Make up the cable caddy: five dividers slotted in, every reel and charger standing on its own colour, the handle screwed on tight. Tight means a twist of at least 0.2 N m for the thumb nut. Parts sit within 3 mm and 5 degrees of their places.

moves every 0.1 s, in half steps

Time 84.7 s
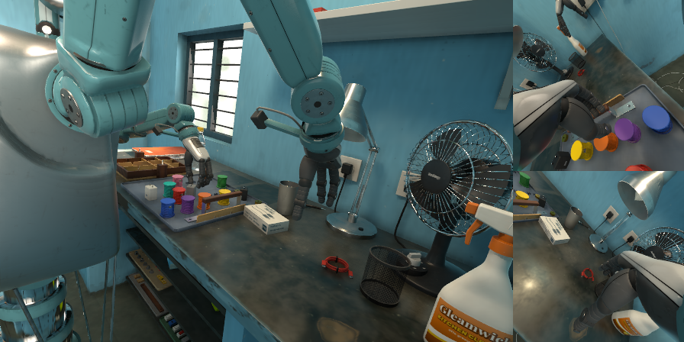C515 R534542363500600500560500580096t515488623i521606624m504606625e474449315 L464567445500600500418500558026t515473625i521433626m504433625e380539487

L566512410500524500500
L555524426500518500500
L538538451500512500500
L519538474499506498500
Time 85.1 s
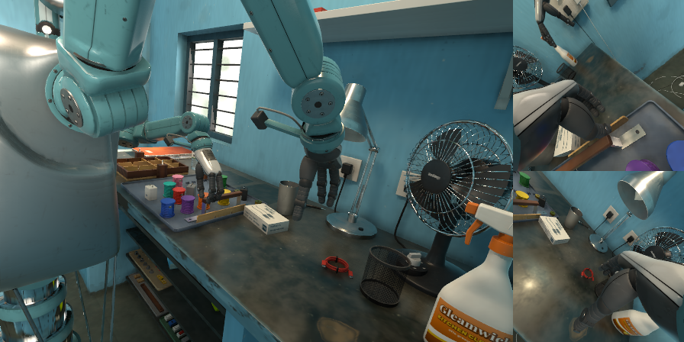C515 R534542363500600500560500580096t515488623i521606624m504606625e474449315 L474573431499600500426499567026t515473625i521433626m504433625e395540477

hold
hold
hold
hold
L501508502
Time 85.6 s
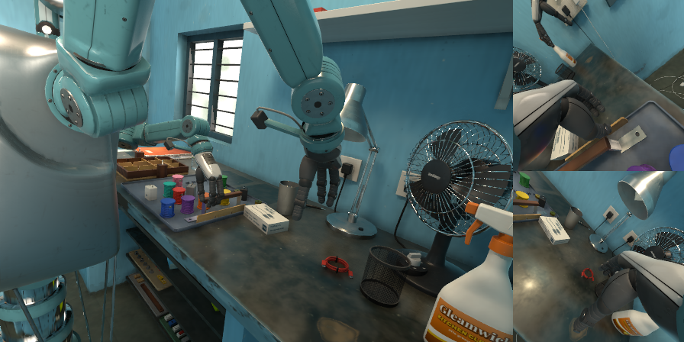C515 R534542363500600500560500580096t515488623i521606624m504606625e474449315 L475574431500600500426500567026t515473625i521433626m504433625e395541476

L502516504
L502530504
L501538502
L500540500
